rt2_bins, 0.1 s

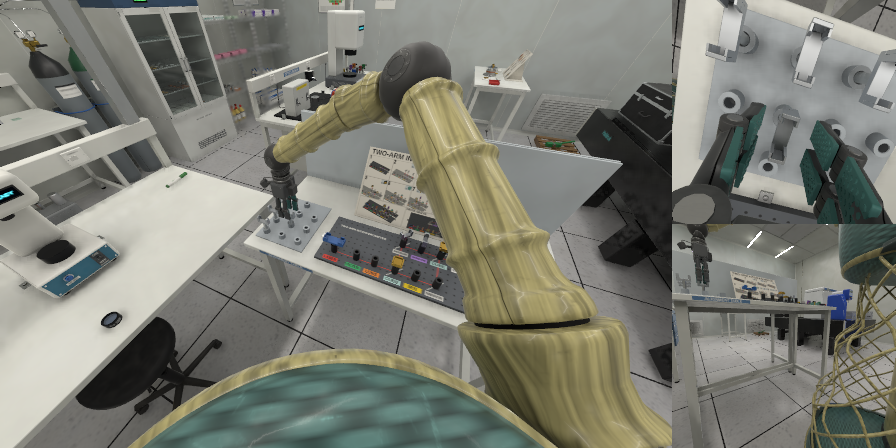R 823 103 959, -1 0 -100, 86 -50 0, 46. Base. Camera 131 -10 1558, 70 -8 -71, -12 -99 0

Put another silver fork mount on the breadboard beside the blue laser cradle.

0 128 128 124 128 128 128 149 128 128 128
